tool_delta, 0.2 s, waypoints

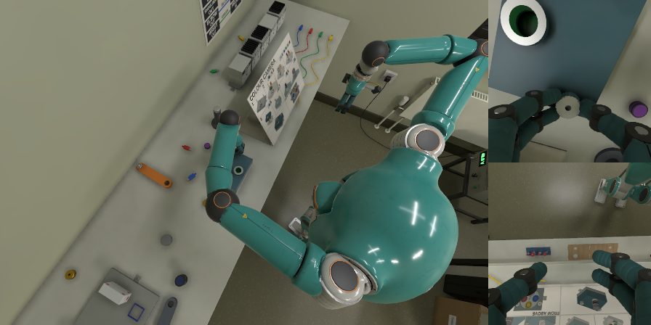R 405 728 564, 0 100 -1, -43 -1 -90, 49, tips 0 -34 145, 12 33 147, -12 32 147. L -39 880 423, 0 100 0, -99 0 17, 19, tips 0 19 145, 12 -17 146, -12 -18 146. Base. Camera 969, 2 92 39, 100 -2 0

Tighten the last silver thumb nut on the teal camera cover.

R500500500500500500501t500500500i500500499m500500500 L498499500500500610486t500490497i500507498m500506498 B500500500
